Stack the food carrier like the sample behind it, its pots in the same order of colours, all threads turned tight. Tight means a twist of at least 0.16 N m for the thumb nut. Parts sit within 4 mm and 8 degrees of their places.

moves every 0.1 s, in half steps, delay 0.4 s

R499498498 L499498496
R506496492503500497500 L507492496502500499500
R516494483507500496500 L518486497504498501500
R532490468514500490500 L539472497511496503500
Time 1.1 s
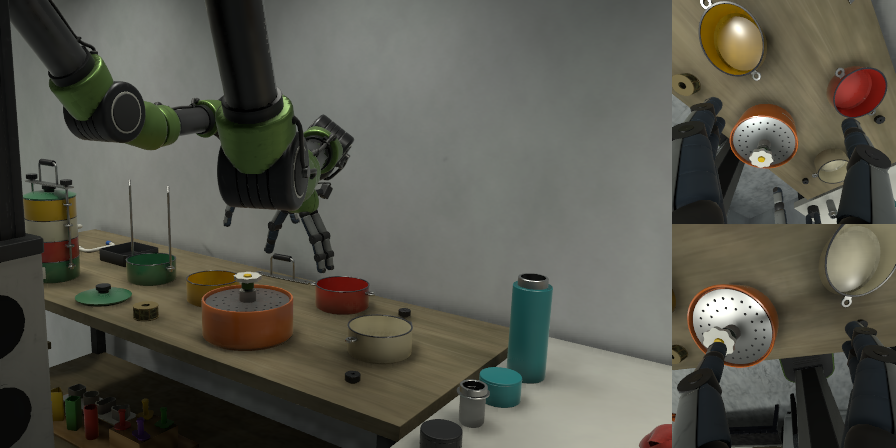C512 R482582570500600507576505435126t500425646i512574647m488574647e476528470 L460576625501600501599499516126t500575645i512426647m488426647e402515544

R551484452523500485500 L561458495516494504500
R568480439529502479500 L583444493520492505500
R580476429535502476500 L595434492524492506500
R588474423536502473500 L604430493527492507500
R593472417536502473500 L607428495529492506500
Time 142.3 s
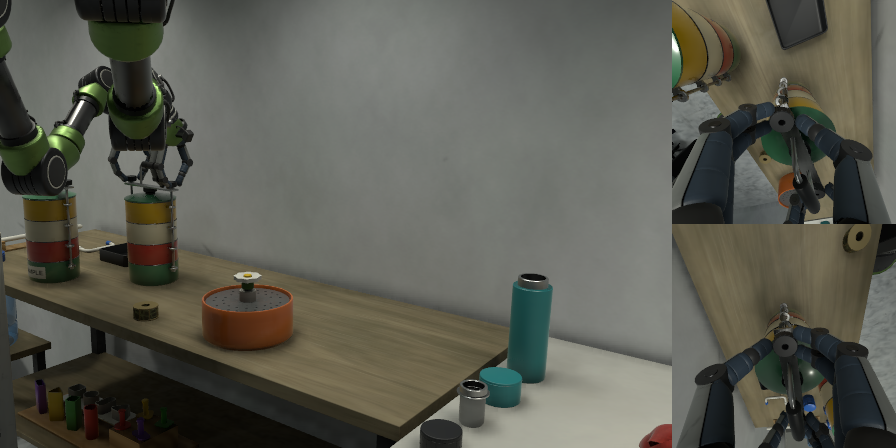C512 R401563668500600499446499416022t500479645i512518647m488518646e409523570 L370563690500600499584501554024t500521645i512481647m488480647e344550606

R500498496501516502500 L501498497500516500500t500498499i500503499m500503499
R500498496501558502500t500508498i500492498m500492498 L500498496500560500500t500495498i500506498m500506498
R501498497500598500500 L500498496500598500500t500494498i500507498m500507498
R501498497500622500500 L501498497502620499500t500494498m500506498
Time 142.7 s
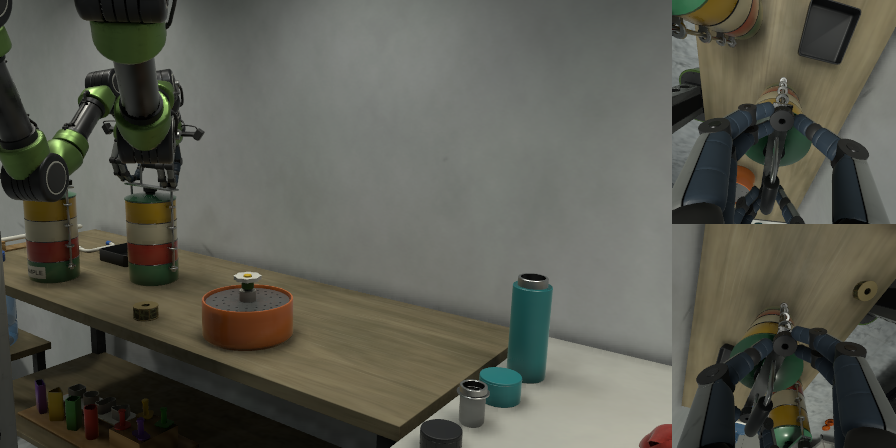C512 R401563669500600500492500400020t500480645i512516646m488518646e413527568 L370563690500600499548500588020t500518645i512481647m488483647e346552602

R501498497501630497500t500509497 L501498497502628499500
R503498497501632497500 L501498497502632499500t500493498m500506498
R503498497501610497500t500504499i500497499m500496499 L501496497499612498500t500496499i500503499m500503499
R503498497501574497500t500499500i500500499m500501500 L501496497499574498500t500501500i500499500m500500501
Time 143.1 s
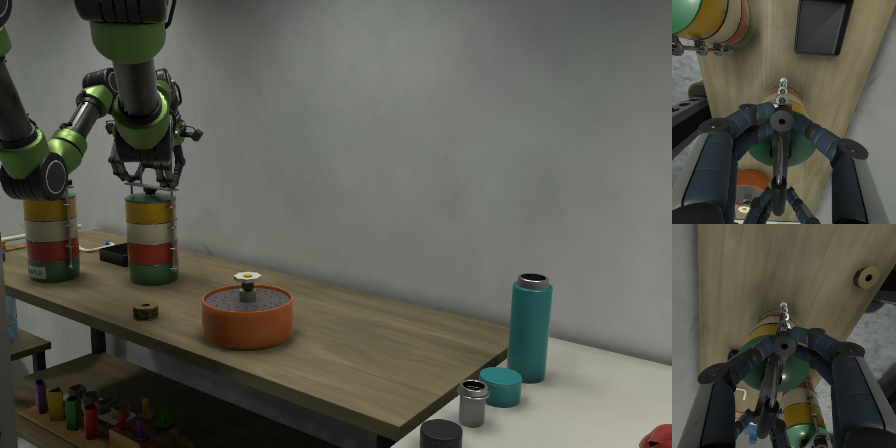C512 R401563668499600499469499405017t500481644i512514646m488516646e411526569 L370563690500600499567501574018t500518645i512482646m488484647e345552604

R503498497502514499500t500498500i500501500m500501500 L501498497499516498500t500502500i500498500m500498500
R501498497500452500500t500497500i500503500m500503500 L501498497500452500500t500503500i500497500m500497500
R500498496500406500500 L501498497500406500500
R500498496500380500500 L501496497500380500500m500498500
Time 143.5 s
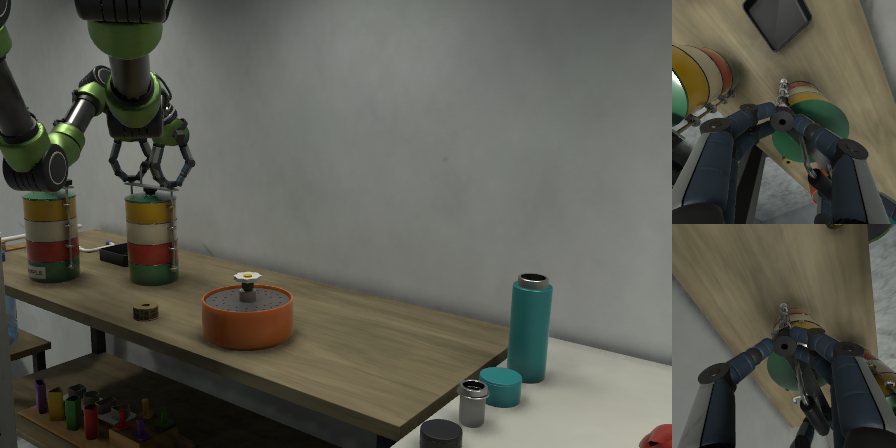C512 R401563668499600499414499449017t500481644i512515646m488516646e406514576 L371563689499600500599501511017t500518645i512483646m488484646e344548611

R501498497502372499500t500501500 L501498497500372500500
R499496498503370501500 L499498498500370500500m500498500
R502496499503392501500t500503501i500495500m500495500 L500498500502392499500t500496501i500504501m500505500
R502496499503428501500t500503501 L500498500502430499500
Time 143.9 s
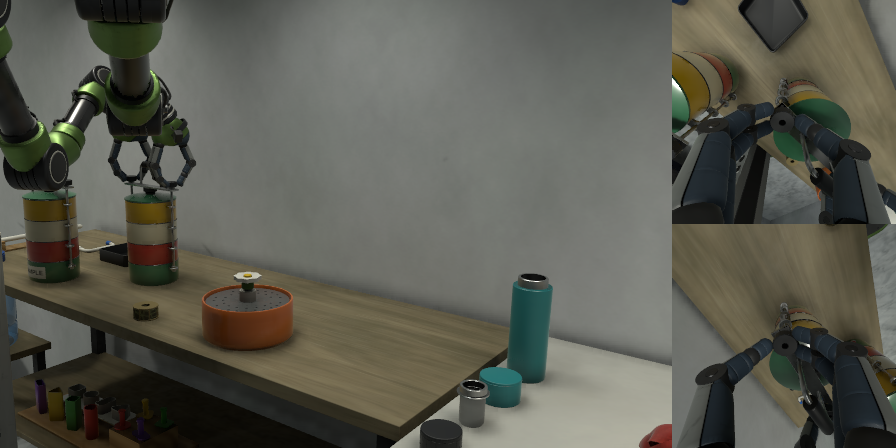C512 R401563668500600499419499441023t500479645i512518647m488519647e407517574 L370563690500600500598500522023t500520645i512480646m488481647e344548610

R501498497502464499500t500498501m500495500 L501496497503464501500t500496500i500505500
R499498498502484499500t500502499i500499499m500499499 Lt500499499i500502499m500502499
R499500498500516500500t500506498i500496498m500496498 L500498496501516502500t500495498i500505498m500505498
R501500497500558500500t500511496i500493497m500494497 L501500497500558500500t500490496i500507497m500507497
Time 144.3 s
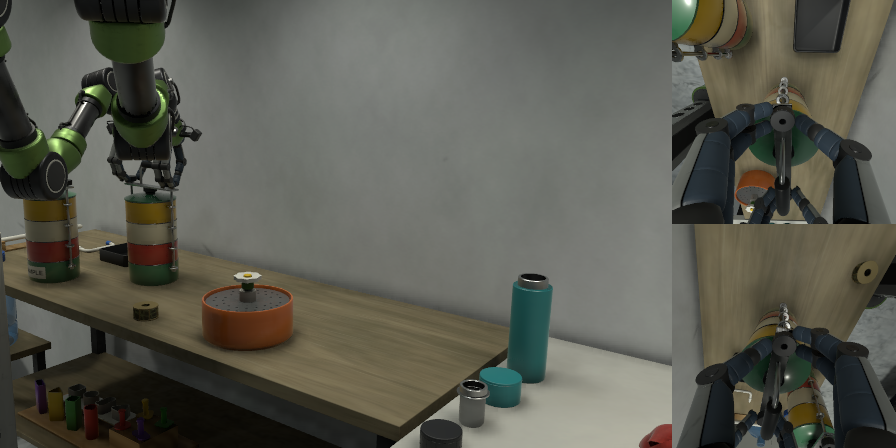C512 R401563668500600499478499402022t500479645i512517646m488519647e412526568 L370563690500600499560501580023t500520645i512480646m488480647e345552603

R500498496500598500500t500511496i500491497m500492497 L501498497500598500500t500488496i500509497m500508497
R500498496502622499500m500491497 L501498497499620498500
R500498496502630499500 L500496496501630497500
R501498497502632499500 L500496496501632497500i500509497m500508497
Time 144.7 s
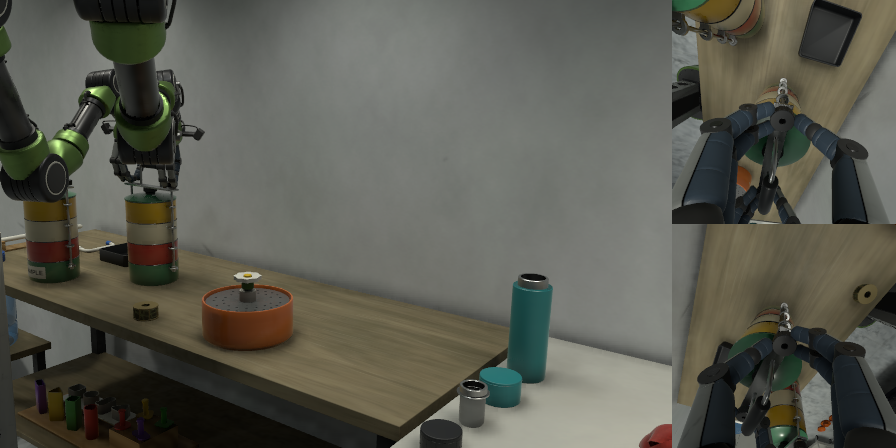C512 R401563668500600500492500400020t500480645i512516647m488517647e413527568 L370563690500600500548500588019t500519646i512482647m488483647e346552602

R503496497501612497500t500505499i500496499m500496499 L501496497501612497500t500495499i500505499m500504499
R503496497501574497500t500499500i500499500m500499500 L501496497499574498500t500499500i500500501m500500501
R503496497501516497500t500498500i500501500m500502500 L501496497499514498500t500501500i500498500m500498500
R501498497500452500500t500497500i500503500m500503500 L501498497500452500500t500503500i500497500m500497500
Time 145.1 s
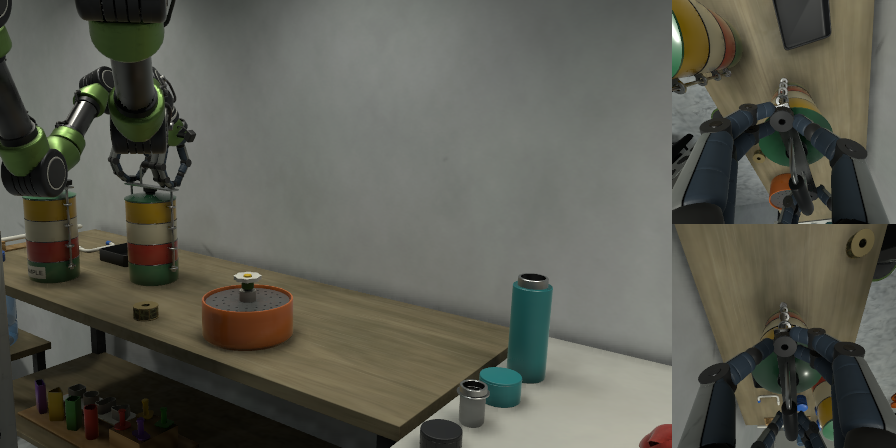C512 R401563668499600499437499422017t500481645i512515646m488517646e409522571 L371563690499600499589501545017t500517645i512482647m488484646e344550607

R500498496500406500500 L501498497500406500500t500503499i500497499m500497499
R500498496500380500500 L501498497500380500500
R500498496502372499500 L499498498500372500500i500499500
R501498497502370499500t500501500i500502500 L499498498503370501500
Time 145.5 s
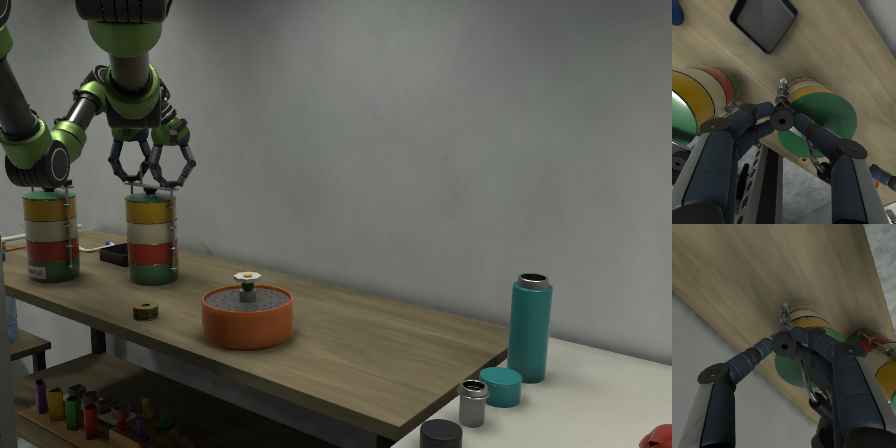C512 R401563669500600500408500460020t500480645i512516646m488518647e405512577 L371563690500600500600500499020t500518646i512481647m488483647e344546613

R502498499502392499500t500504500i500495500m500495500 L500496500503392501500t500497501i500505500m500504500
R502498499502430499500t500499500i500495500 L502498499502430499500
R501498497502464499500 L502496499502464499500t500497501i500506500
R499498498503484501500t500501500i500499500m500500499 L499498498502484499500t500495500i500501500m500499500
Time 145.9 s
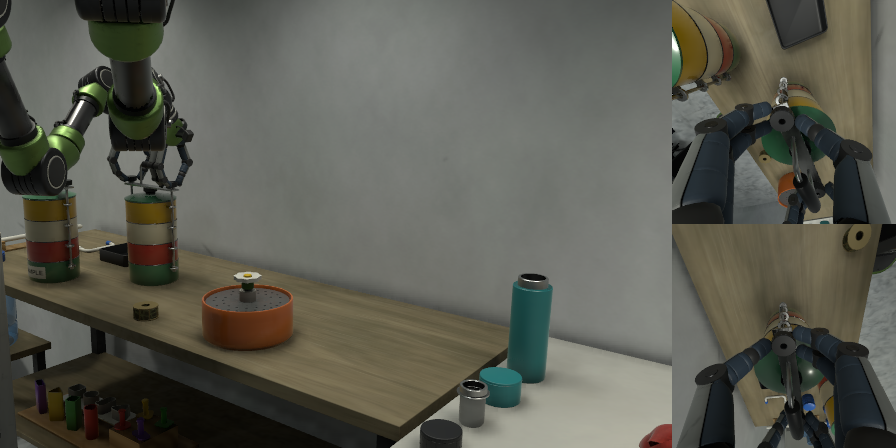C512 R400563668500600499446499416024t500478645i512518646m488520646e409523570 L371563689500600499584501555025t500521645i512478647m488480646e344550606

R499498498500514500500t500506499i500496499m500498499 L499498496500514500500t500496498i500503499m500503499
R501498497500558500500t500510497i500493497m500495498 L500500496500560500500t500493497i500506498m500507498
R500498496500598500500t500509497i500492497m500494498 L500500496500598500500t500490496i500509497m500510497
R500498496500622500500t500507498i500493498m500495499 L500498496500622500500t500490496
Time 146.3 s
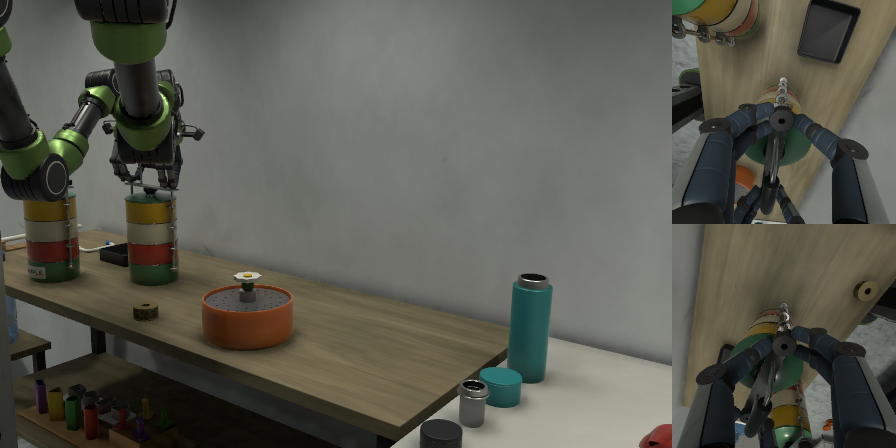C512 R401563668500600500491500400022t500478645i512516647m488517647e413527568 L371563690500600500548500588021t500519646i512481647m488481647e346552603

R500498496502630499500i500494498 L500498496502630499500t500490496i500509497
R502498495502632499500t500508498i500493498m500495499 L500498496502632499500
R503496497501612497500t500504499i500496499m500498499 L501496497501612497500t500495499i500504499m500504499
R503496497501574497500t500500499i500499500m500500499 L501496497499574498500t500500501i500499500m500499500
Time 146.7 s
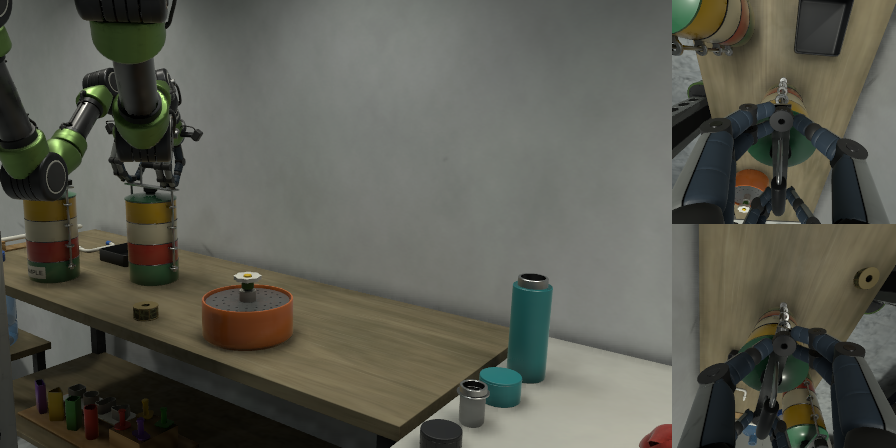C512 R401563668500600499469499405018t500480645i512516647m488515646e411526569 L371563690500600499567501574019t500518645i512482647m488482646e345552604

R503496497501514497500t500498500i500501500m500502500 L501496497499516498500t500501500i500498500m500498500
R501498497500452500500t500497500i500503500m500502500 L501498497500452500500t500502500i500497500m500497500
R501498497500406500500 L501498497500406500500t500502499i500497500
R500498496500380500500t500499500 L501498497500380500500m500498500
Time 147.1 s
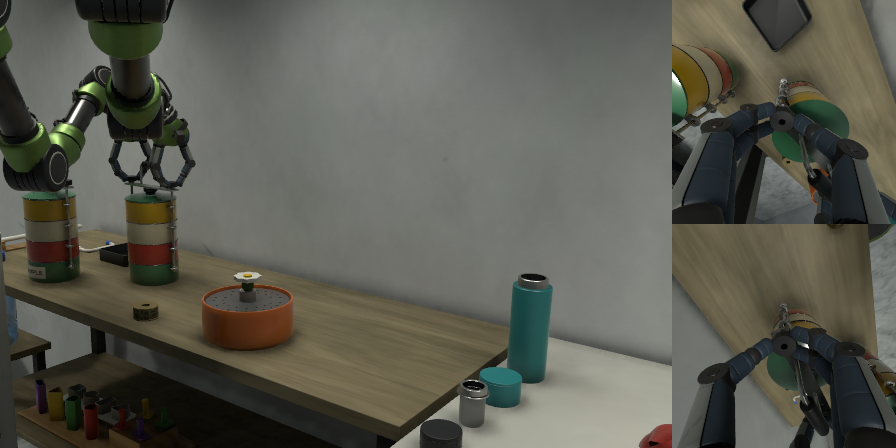C512 R401563668499600500414499449018t500480645i512516647m488515646e406515575 L371563689499600500599501511018t500518645i512483647m488483646e344548611

R500498496502372499500t500501500i500502500m500502500 L499498498500374500500m500499500
R501496497503370501500i500502500m500502500 L499498498502372499500t500501500
R502496499503392501500t500504501i500494500m500496501 L500496500502392499500t500496501i500505500m500505500
R500496500503428501500t500499500m500496500 L502498499502428499500
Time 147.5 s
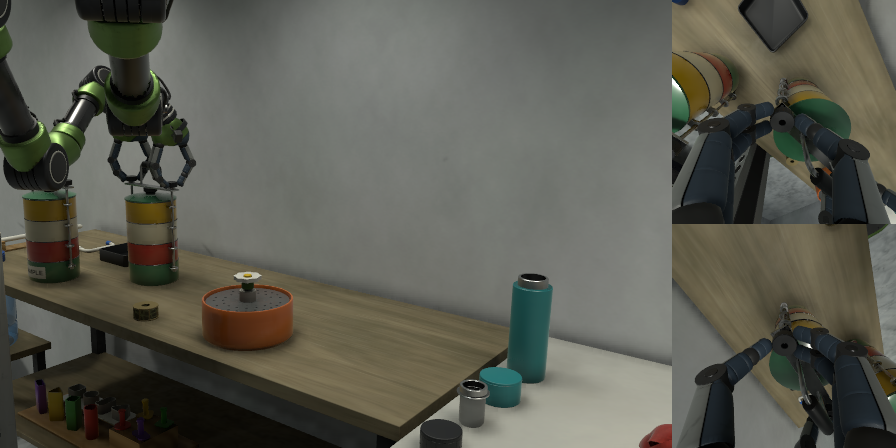C512 R401563669500600499419499441023t500478645i512519647m488518646e407517574 L371563690500600500598500522024t500520645i512480647m488480646e344548610

R499498498502464499500t500498500m500496500 L501496497503464501500t500496500i500505500
R499500498502484499500t500502500i500498499m500499500 L499498498501484502500t500499500i500501500m500501500
R501500497500516500500t500508498i500495497m500496498 L499498496500516500500t500495498i500504499m500503499
R503498497500558500500t500512496i500492496m500493497 L501498497500558500500t500491496i500507497m500506497
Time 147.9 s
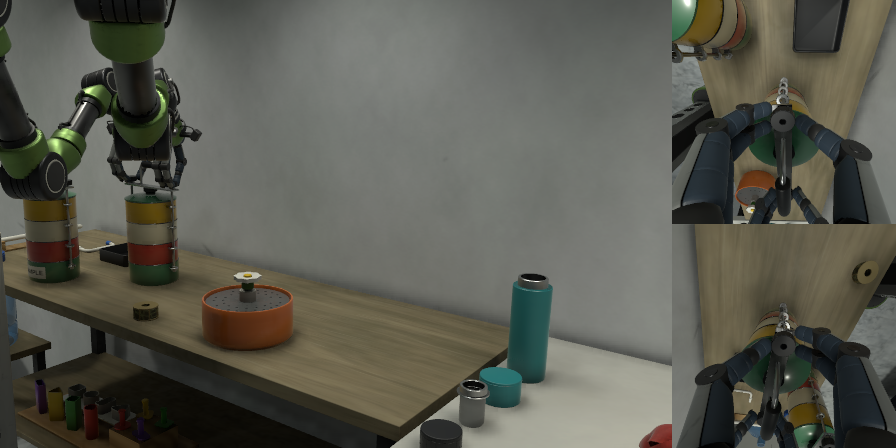C512 R401563668500600499478499403024t500478645i512520647m488519646e412527568 L370563690500600499560501580025t500521645i512479647m488480646e345552603

R503498497500598500500t500509497m500494498 L500498496500598500500t500489496i500509497m500508497
R501498497500622500500t500506498i500495498m500496499 L500498496500622500500t500490496i500508497
R500496496502630499500 L500496496502630499500t500490496i500508497m500508497
R502496495502632499500 L500496496501632497500
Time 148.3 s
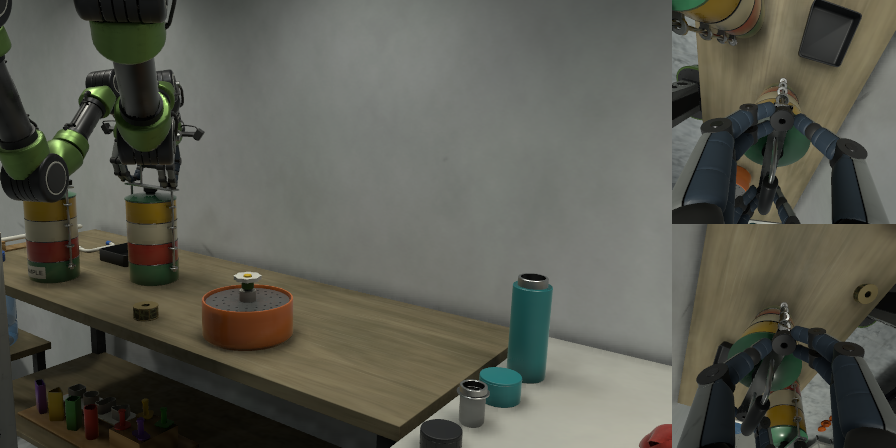C512 R401563668500600500492500400019t500480645i512516647m488516647e413528568 L370563690500600500548500588019t500518646i512482647m488482647e346552602

R502496495501610497500 L501496497501610497500m500508498
R502496495501570497500 L501496497499570498500
L501496497499534498500
hold
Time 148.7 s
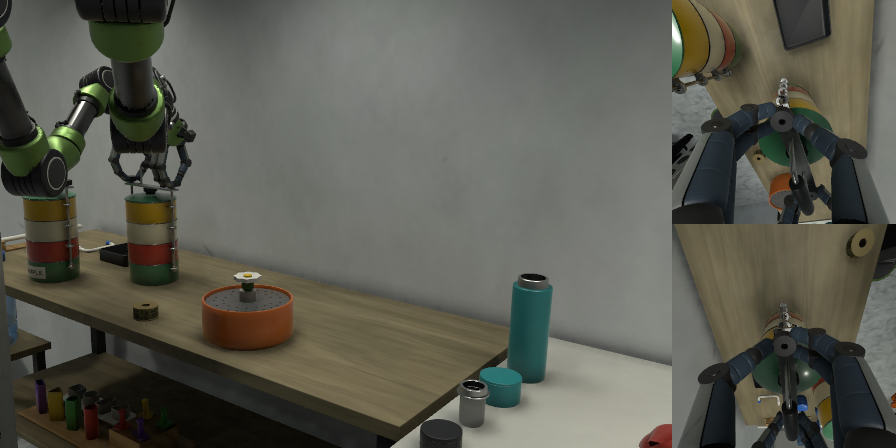C512 R401563668499600499437499423017t500481645i512515646m488516646e409521571 L371563690499600500589501545017t500517645i512483646m488483646e344550607

Rt500506498i500494498m500494498
Rt500507498i500493498
Rt500508497i500492497m500493497
Rt500509497m500492497
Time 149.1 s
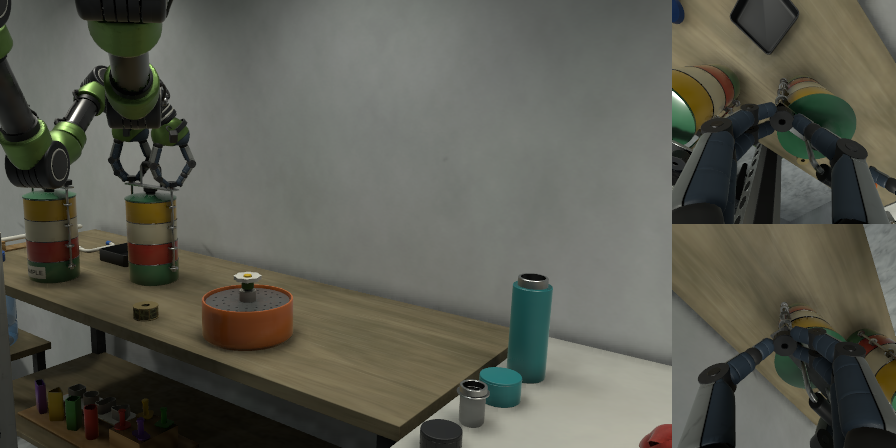C512 R401563668500600500408500461017t500481645i512516646m488516646e405512577 L371563690500600500600500499017t500517645i512484646m488483646e344547613

hold
L500496496
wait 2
R503496497500502500500t500504499i500496499m500496499 L500496496500502500500t500495499i500504499m500504499
R504496499500498500500t500499500i500499500m500499500 L500496496500498500500t500501500i500501500m500501500
R502498499501462502500t500498500i500502500m500502500 L499496496501464502500t500501500i500498500m500498500
R502498499501420502500t500497500i500503500m500503500 L499498498501422502500t500502500i500497500m500497500
R501498497501388502500 L501498497500390500500t500502500i500497500m500497500
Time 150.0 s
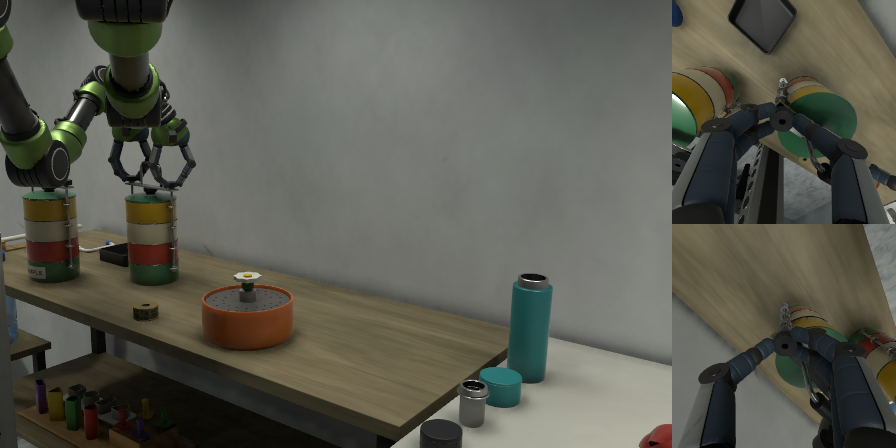C512 R401563668500600500407500462017t500482644i512515646m488516646e405511577 L371563690500600500600500497017t500517645i512483646m488483646e344546613

R501498497502376499500 L501498497502376499500
R499498496502372499500t500501500 L499498498502372499500
R499498498502376499500t500503501i500496500m500496500 L499498498502376499500t500496500i500504500m500504500
R500496500502408499500i500495500 L500496500502410499500t500495500i500505500m500505500
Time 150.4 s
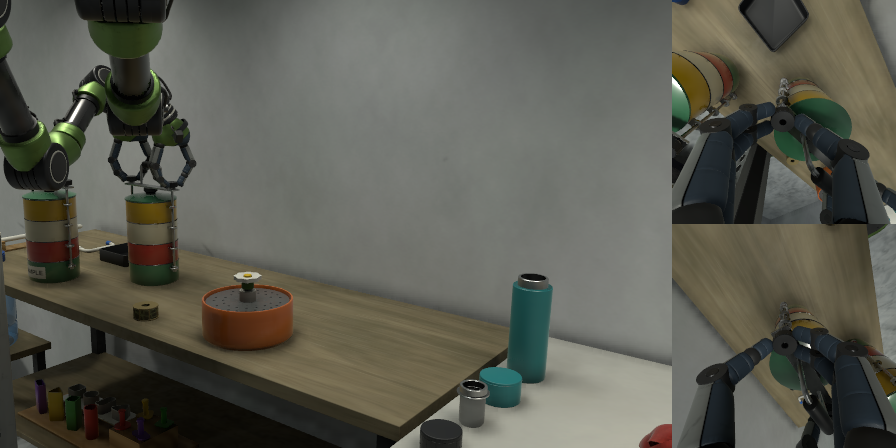C512 R401563669499600499420499440022t500479645i512518647m488518646e406515575 L371563690499600499598501522022t500520645i512481647m488481647e344548611

R502498499503446501500t500501500i500495500m500496500 L502496499503448501500t500495500i500505500m500505500
R501498497503476501500t500502499i500498499m500499499 L501498497503476501500t500499500i500501500m500501500
R500498496501496502500t500506498i500495498m500496499 L499498498501496502500t500496498i500505498m500504498
R500498496500538500500t500510497i500493497m500493498 L499498498500536500500t500492496i500508497m500507497
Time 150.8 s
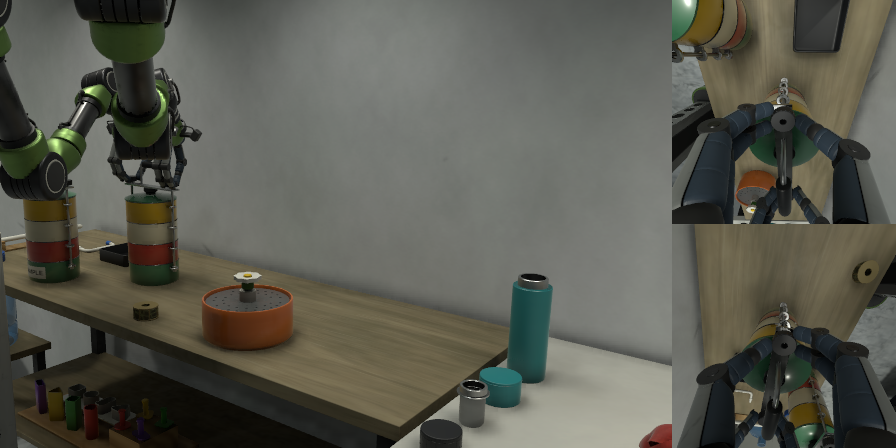C512 R401563669500600499470499405022t500479645i512518647m488519646e411526569 L370563689500600499566501575023t500520645i512480647m488480647e345552604

R501498497500580500500t500511496i500492497m500492497 L501498497500580500500t500493497i500507497m500506498
R501498497500612500500t500511496i500492497m500492497 L501498497500612500500t500493497
R501498497502626499500 L500496496500628500500t500492497i500507497m500506498
R500496496501630497500 L500496496501632497500t500491497i500508498m500507498
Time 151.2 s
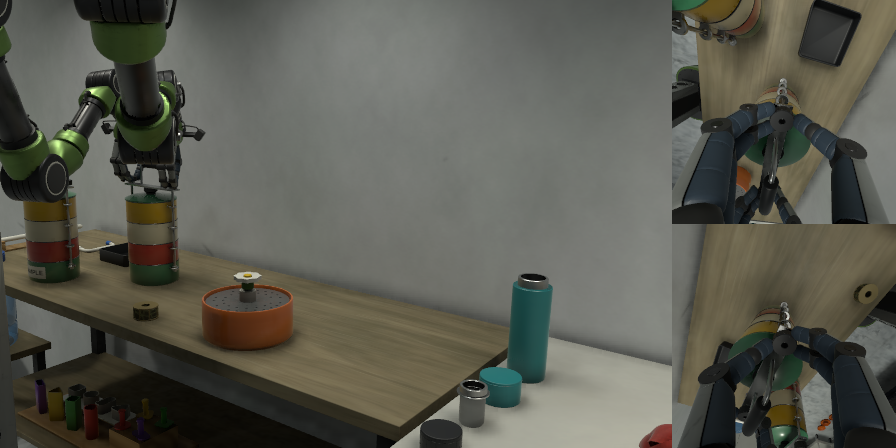C512 R401563669500600500493500400019t500481645i512516647m488517646e413527568 L370563690500600500547500588018t500518646i512482647m488483647e346552602

R500496496501626497500t500508497i500494498m500494498 L500496496501628497500t500493498i500506498m500506498
R502496495501594497500t500503499i500498499m500498499 L501496497501594497500t500498499i500502499m500502499
R500496496501548497500t500499500i500501500m500501500 L501496497499550498500t500501500i500499500m500499500
R501496497500482500500t500498500i500502500m500502500 L501496497499484498500t500502500i500497500m500497500
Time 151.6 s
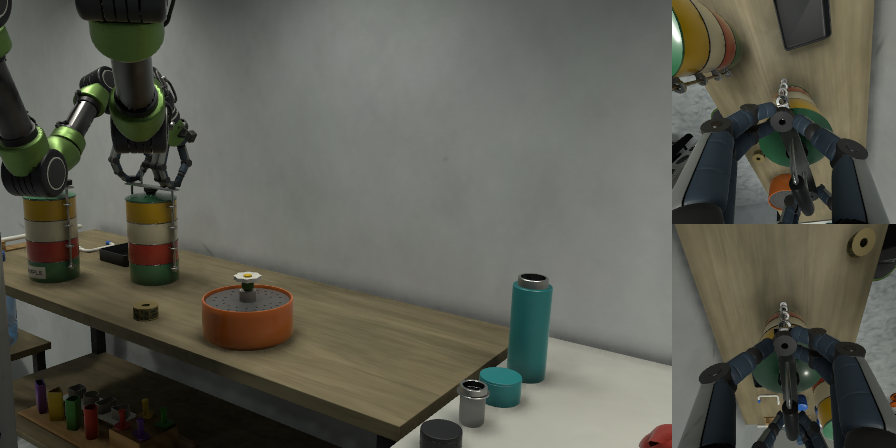C512 R401563669499600499437499422017t500482645i512515646m488516646e409523571 L371563689499600500589501546017t500517645i512483646m488484646e344550606

R501498497500426500500t500497500i500503500m500503500 L501496497500428500500t500503500i500497500m500496500
R501498497500390500500 L501496497500390500500m500497500
R500498496502376499500 L499498498500376500500
R500496496502372499500t500501500 L499498498502372499500i500499500m500499500
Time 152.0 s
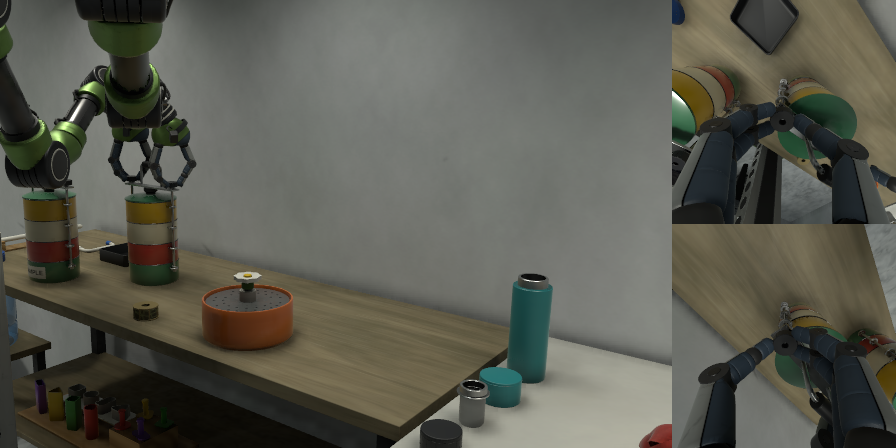C512 R401563669500600500408500460019t500481645i512517646m488517646e406512577 L371563690500600500600500499019t500519645i512482646m488483646e344547613

R501498497502378499500t500503500i500496500m500496500 L499498498502378499500t500497500i500504500m500504500
R502496499503410501500i500495500 L501498497502410499500t500496500
R500498500503446501500t500501500m500496500 L501496497502448499500i500505500m500504500
R501498497503476501500i500499500m500499500 L499498498502476499500t500501500i500499500m500505500
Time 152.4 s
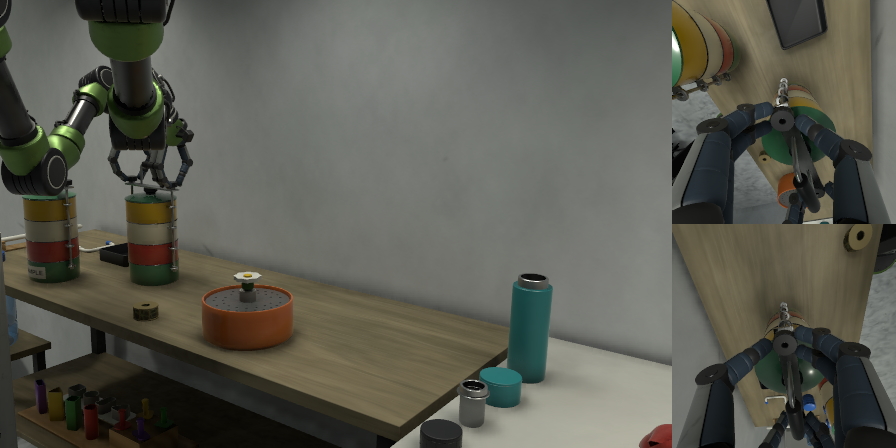C512 R401563669500600499446499416024t500478645i512520647m488519646e409522571 L371563690500600499584501555025t500521645i512480646m488480646e344550607

R501498497500496500500t500504499i500496498m500497499 L499498498501496502500t500498499i500502499m500502499
R501498497500536500500t500508497i500493497m500495498 L499498498501536502500t500494498i500505498m500504498
R501498497500580500500t500511496i500491496m500493497 L501498497501580502500t500490497i500508498m500506498
R501498497500612500500i500492497 L501498497500612500500t500493498i500506498m500505498
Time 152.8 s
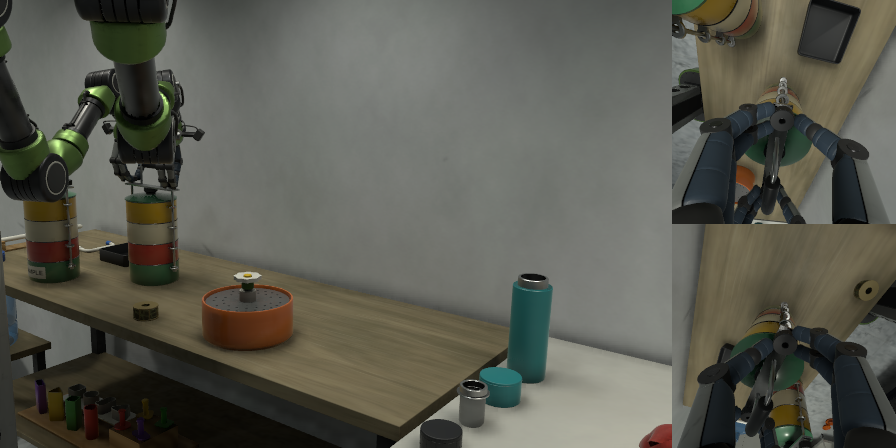C512 R401563669500600500492500400021t500480645i512518647m488517647e413527568 L371563690500600500548500588020t500519645i512482647m488482647e346552602

R501498497500626500500m500493498 L500498496499626498500t500493498i500507498m500506498
R500498496501630497500 L500496496499632498500t500492497i500508497m500507498
R502496495501626497500t500507498i500494498m500495498 L500496496499628498500t500494498i500506498m500505498
R502496495501594497500t500502499i500498499m500498499 L501496497501596497500t500498500i500502500m500501500
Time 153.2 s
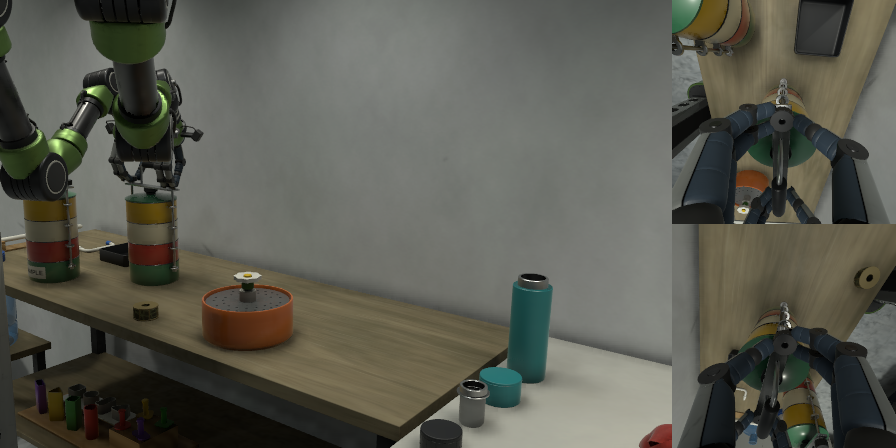C512 R401563669500600500469499405018t500481645i512516646m488516646e412526568 L371563690499600500567501574018t500518645i512482646m488483646e345552603

R502496495501548497500t500499500i500501500m500501500 L501496497501550497500t500501500i500499500m500499500
R500496496500482500500t500498500i500502500m500502500 L501496497499484498500t500502500i500497500m500497500
R500498496500426500500t500498500 L501498497500428500500t500502500i500497500m500497500
R501498497500390500500 L501498497500390500500
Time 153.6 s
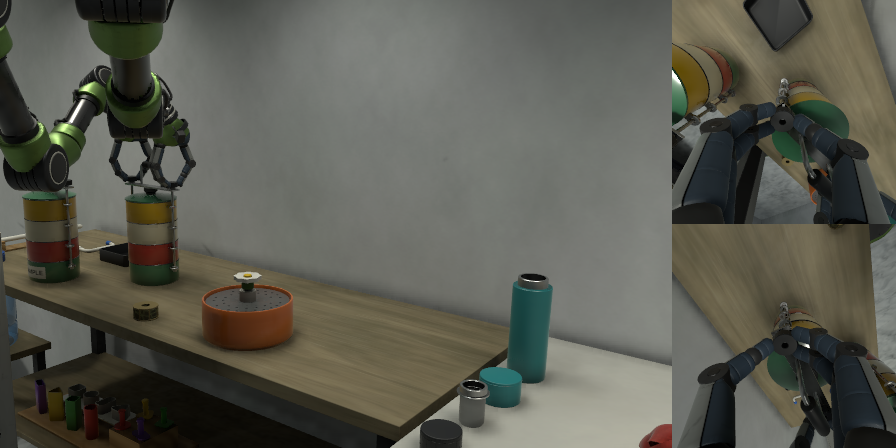C512 R401563669499600500414499449018t500481645i512516646m488516646e407516575 L371563689499600500599501512018t500518645i512483646m488484646e344548610

R501498497502376499500 L499498498500376500500
R501496497502372499500t500501500 L499498498502372499500
R499498498503376501500t500502501i500497501m500497501 L499498498502378499500t500496500i500504500m500504500
R500498500503408501500t500503501i500496501m500496501 L501498497502410499500i500505500
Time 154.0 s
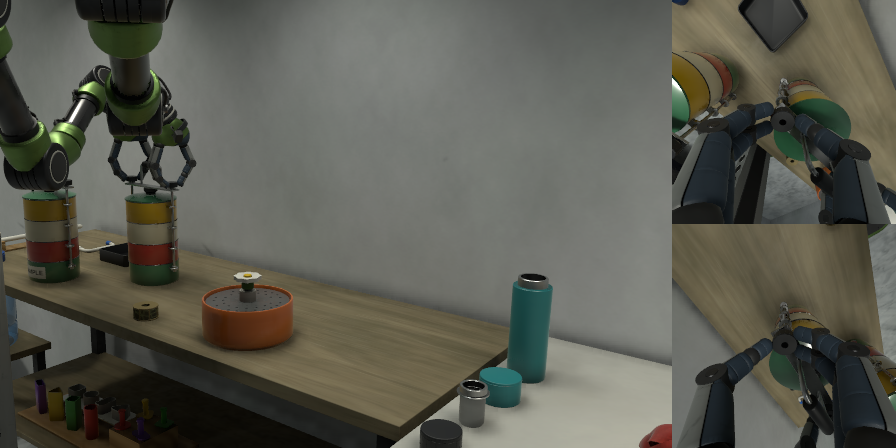C512 R401563669500600499420499441023t500479645i512519646m488518646e406515575 L371563690500600500598500522023t500521645i512480646m488481646e344548611

R500498500503446501500t500501500i500496500m500496500 L501496497502446499500t500501500i500505500m500504500
R502498499502476499500t500501499i500498499m500499499 L499498498t500499500i500501500m500501500
R501498497500496500500t500505498i500495498m500497498 L499498498501496502500t500495498i500503499m500503499
R500498496500536500500t500509497i500492497m500495498 L499498498501536502500t500490497i500505498m500506498
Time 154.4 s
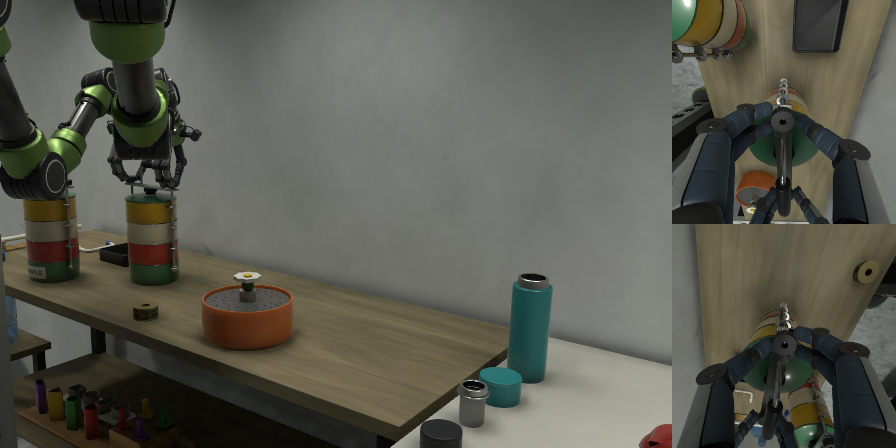C512 R401563669500600499478499402022t500479645i512518647m488518647e411526569 L371563690500600499560500580022t500520645i512481647m488482646e345552604

R502498495500580500500t500509497i500491497m500494498 L501498497501580502500t500488496i500507497m500509497
R500498496500614500500t500509497i500490497m500493498 L500498496500612500500i500508497
R501498497500628500500t500506498i500494498m500496499 L500498496499626498500m500510496
R501496497502630499500i500494498 L500496496499632498500m500509497
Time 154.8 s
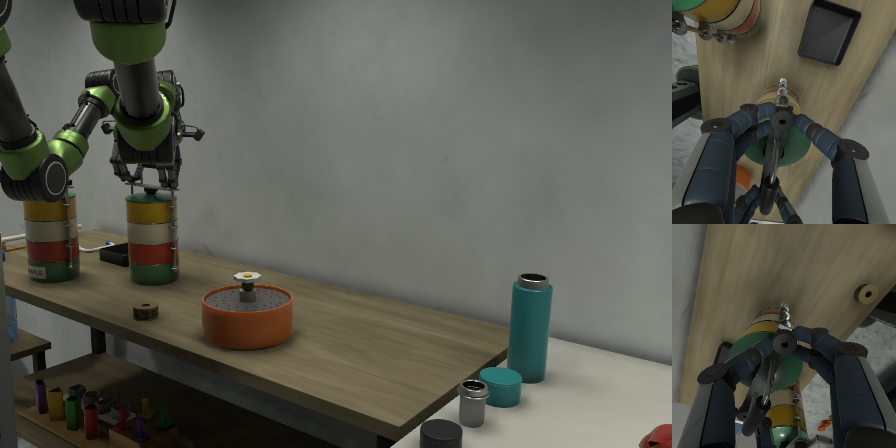C512 R401563669500600500493500400019t500481645i512518647m488515646e413527568 L370563690500600500548500588020t500519645i512483647m488482647e346552602

R503496497501624497500t500504499i500496499m500498500 L500496496501628497500t500492497i500505498m500507498
R502496495501592497500t500502500i500498500m500499500 L500496496501594497500t500497499i500502499m500502499
R502496495501548497500t500499500i500501500m500501500 L500496496499550498500t500501500i500499500m500499500
R500498496502482499500t500498500i500502500m500502500 L499496498500484500500t500502500i500498500m500497500
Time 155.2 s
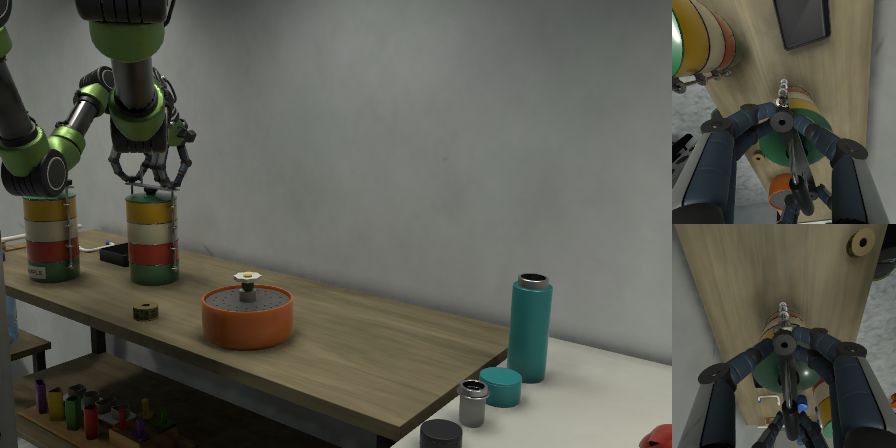C512 R401563669499600499437499423017t500481645i512517647m488515646e409523571 L371563690499600499589501546018t500518645i512483646m488483646e344550606

R500498496500428500500t500497500i500502500 L499496498500428500500t500503500i500497500m500497500
R500498496500390500500m500502500 L499498498500390500500
R500496496500376500500 L501498497500376500500t500501500
R501496497502370499500t500501500i500502500m500504500 L501498497502372499500i500498500m500499500
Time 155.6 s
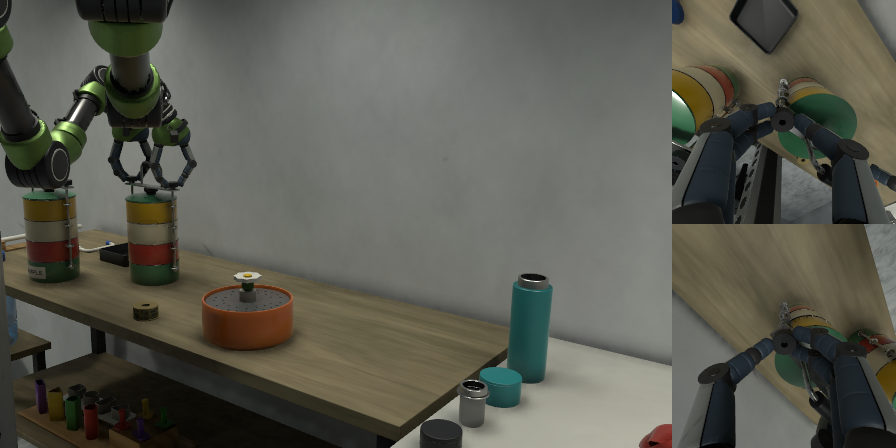C512 R401563669500600500408500460020t500480645i512518647m488516647e406511577 L371563689500600500600500499021t500519645i512482646m488482646e344547613

R500498500503376501500t500499500i500494499m500496500 L499498498502378499500t500496500i500504500m500504500
R500498500503410501500 L499498498502410499500
R500498500503448501500 L499496498502446499500t500496500m500505500
R502496499502476499500t500502500i500498499m500500499 L501498497t500501500i500504500m500499500
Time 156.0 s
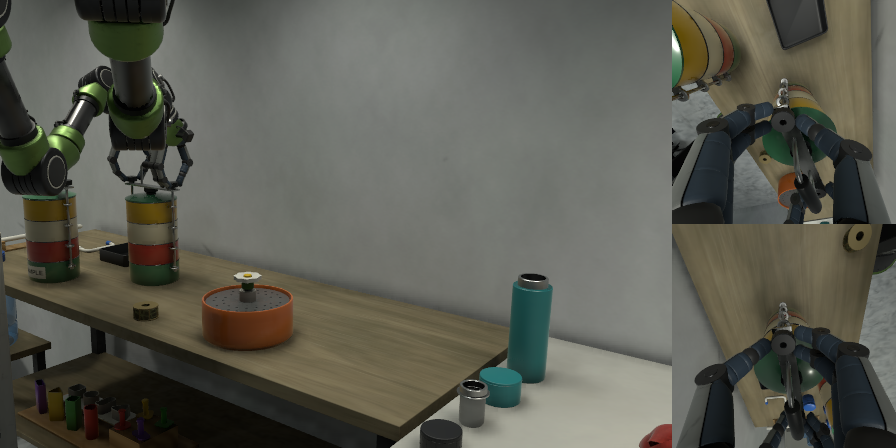C512 R401563668500600499446499416024t500477645i512520647m488518647e409522571 L370563690500600499584501555025t500522645i512480646m488479646e344550607

R501498497502496499500t500506499i500496499m500499499 L499498498501496502500t500498499i500501500m500502499
R500498496500536500500t500509497i500493497m500496498 L501498497501536502500t500494498i500503499m500506498
R500498496500580500500t500506498i500494498m500497499 L501498497500580500500t500492497i500505498m500507498
R500498496500612500500t500503499 L503498497500612500500m500507498
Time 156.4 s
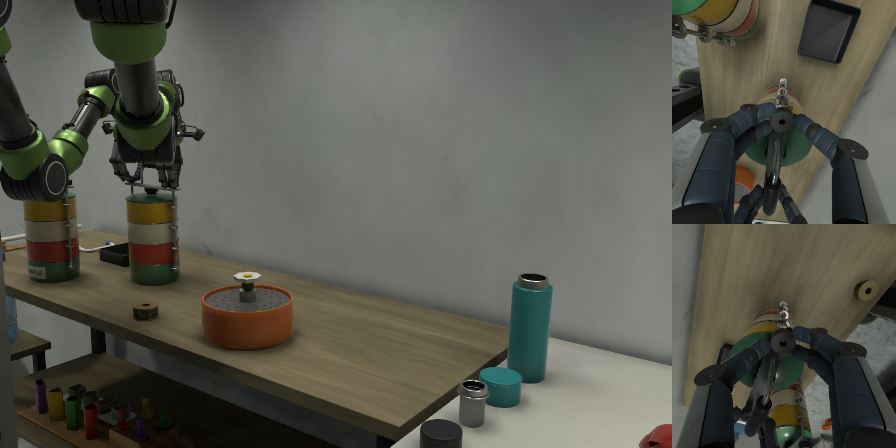C512 R401563669500600500492500400022t500477645i512517647m488514647e413527568 L370563690500600500548500588020t500519646i512483646m488481647e346552602

R501498497502626499500 L500498496500626500500t500493498i500505498m500507498
R500498496502630499500t500505499i500494498 L500496496501632497500t500492497i500506498m500508497
R502496495501626497500t500506498i500494498m500498499 L500496496501626497500t500491497m500509497
R502496495501592497500 L500496496501592497500
